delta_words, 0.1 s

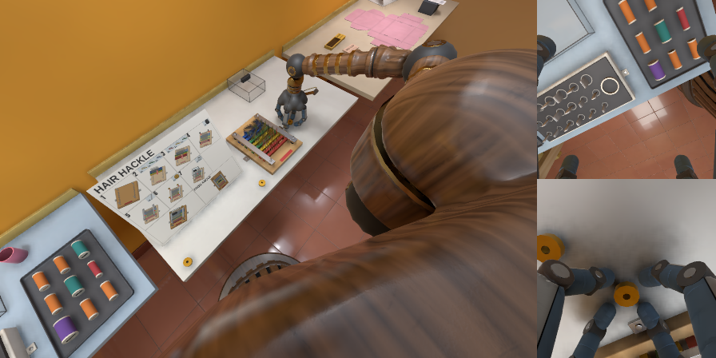R 108 748 741, 0 100 0, -45 0 -90, 45, tips 0 -32 179, 32 0 179, 0 32 179, -32 0 179. L -726 430 -100, 0 100 0, 44 0 90, 195, tips 0 110 179, 110 0 179, 0 -110 179, -110 0 179. Base. Camera 766, 0 88 48, 100 0 0

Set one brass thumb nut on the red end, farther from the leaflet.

R down 1 close 2t500502500i498500500m500498500r502500500 L right 0 B500500500
